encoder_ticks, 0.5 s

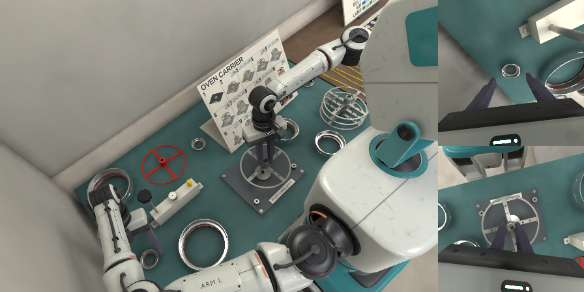R joints 99 5 -100 92 -69 79 -81, 349 59 95, -20 5 -98, 28 96 -1, 24. L joints 98 75 -110 82 91 -100 -6, 342 548 52, -38 8 -92, -20 -98 0, 84. Torso joints 385. Base. Camera 31 403 895, 49 -27 -83, -58 -81 -8
3176,2106,908,3095,1263,2941,1131,24,3158,2906,794,2980,3087,909,1983,84,385,0,0,2048

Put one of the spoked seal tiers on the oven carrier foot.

3151,2090,882,3086,1234,2908,1132,0,3159,2907,794,2980,3088,908,1982,84,385,0,0,2048
